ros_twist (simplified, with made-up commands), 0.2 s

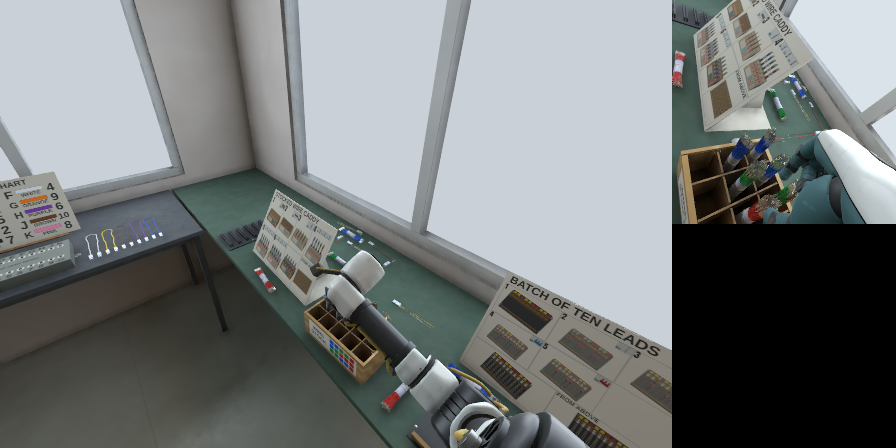R 483 -466 975, 8 3 -100, 72 -69 4, 20, tips 15 23 124, 15 71 125, 6 44 74, -10 40 66, -21 40 59. Base. Head -40 32. Camera 60 -63 1574, 65 -55 -53, -64 -76 0

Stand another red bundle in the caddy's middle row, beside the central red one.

twist: {linear: {x: 0.018, y: 0.013, z: 0.080}, angular: {x: 0.10, y: -0.14, z: -0.47}}
gripper: {position: 0.020}
thumb: {thumb_x: 0.000, thumb_y: 0.000, thumb_z: 0.000}
index: {index_x: 0.000, index_y: 0.000, index_z: 0.000}
middle: {middle_x: 0.000, middle_y: 0.000, middle_z: 0.000}
ring: {ring_x: 0.000, ring_y: 0.000, ring_z: 0.000}
little: {little_x: 0.003, little_y: -0.005, little_z: 0.002}
cmd_vel: {linear: {x: 0.000, y: 0.000}, angular: {z: 0.00}}
head: {pan: 0.00, tilt: 0.00}
